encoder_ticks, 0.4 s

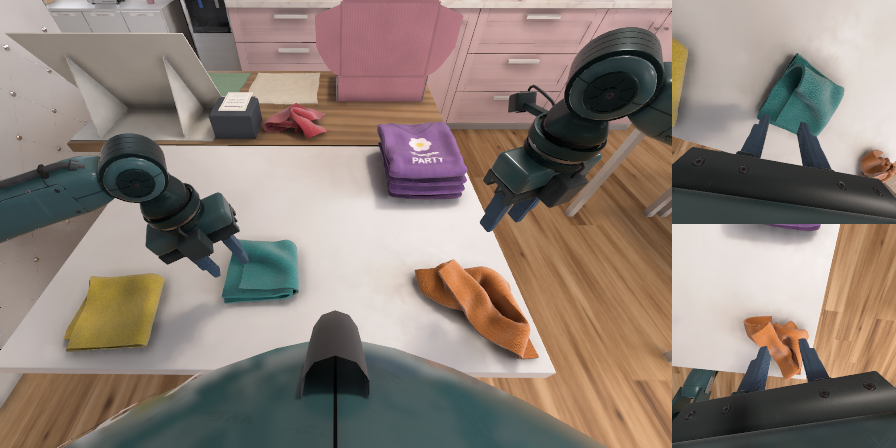R joints 79 61 -69 122 87 -100 39, 398 -247 971, 9 0 -100, 34 -94 3, 41. L joints 64 58 -72 123 81 -81 84, 381 179 878, 4 -22 -97, 37 -90 22, 40. Torso joints 363. Base. Head 0 49. Camera 107 0 1288, 66 0 -75, 0 -100 0
2944,2739,1265,3433,3033,912,2494,41,2782,2708,1228,3444,2965,1124,3004,40,363,0,0,2048,2047,2603

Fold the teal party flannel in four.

2944,2739,1265,3434,3033,912,2494,41,2780,2620,1177,3445,2881,1037,3209,37,363,0,0,2048,2047,2603
